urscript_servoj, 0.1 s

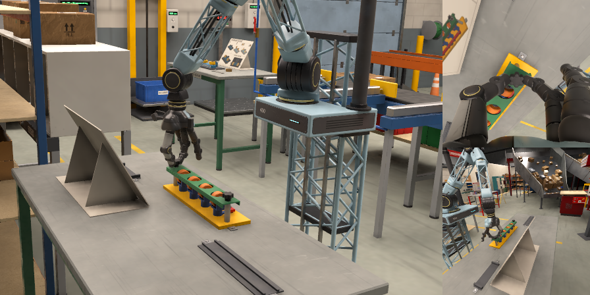R joints -36 38 -43 129 53 32 102, 554 -4 108, 1 0 -100, -87 -49 -1, 22, tips 0 -24 175, 30 96 176, 0 22 178, -30 94 176. Torso joints 608. Base. Camera 1297 1668 645, -47 -85 -26, -88 47 3
servoj([-0.6226, 0.6651, -0.7454, 2.2544, 0.9255, 0.5517, 1.7767])
rq_move(217)
set_thumb([0.000, -0.024, 0.175])
set_index([0.030, 0.096, 0.176])
set_middle([0.000, 0.022, 0.178])
set_ring([-0.030, 0.094, 0.176])
set_torso([0.608])
set_base([0.000, 0.000, 0.0000])

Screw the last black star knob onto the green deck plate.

servoj([-0.6255, 0.6659, -0.7459, 2.2537, 0.9259, 0.5510, 1.7813])
rq_move(242)
set_thumb([0.000, -0.015, 0.172])
set_middle([0.000, 0.005, 0.172])
